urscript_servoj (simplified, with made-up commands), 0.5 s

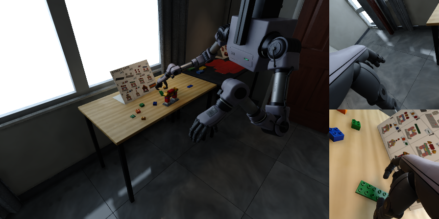R joints -15 48 86 44 -36 7, 401 -576 42, 0 0 -100, 99 -13 0, 27, tips 15 17 109, 24 76 109, 5 43 74, -11 40 67, -27 38 60. L joints 8 26 131 23 -99 17, 460 340 288, 0 0 -100, -100 0 0, 96, tips 15 12 123, 26 -105 124, 5 -106 125, -16 -106 122, -40 -102 103. Torso joints 533. Base. Camera 777 843 789, -23 -80 -55, -96 28 -1
right: servoj([-0.2576, 0.8336, 1.5017, 0.7722, -0.6260, 0.1291])
right: rq_move(183)
right: set_thumb([0.015, 0.017, 0.109])
right: set_index([0.024, 0.076, 0.109])
right: set_middle([0.005, 0.043, 0.074])
right: set_ring([-0.011, 0.040, 0.067])
right: set_little([-0.027, 0.038, 0.060])
left: servoj([0.1442, 0.4592, 2.2906, 0.4046, -1.7273, 0.3006])
left: rq_move(0)
left: set_thumb([0.015, 0.012, 0.123])
left: set_index([0.026, -0.105, 0.124])
left: set_middle([0.005, -0.106, 0.125])
left: set_ring([-0.016, -0.106, 0.122])
left: set_little([-0.040, -0.102, 0.103])
set_torso([0.533])
set_base([0.000, 0.000, 0.0000])

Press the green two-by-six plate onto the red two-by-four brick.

right: servoj([-0.2273, 0.7824, 1.4588, 0.7049, -0.6252, 0.1549])
right: rq_move(184)
right: set_thumb([0.015, 0.018, 0.109])
right: set_index([0.024, 0.076, 0.110])
right: set_little([-0.027, 0.037, 0.059])
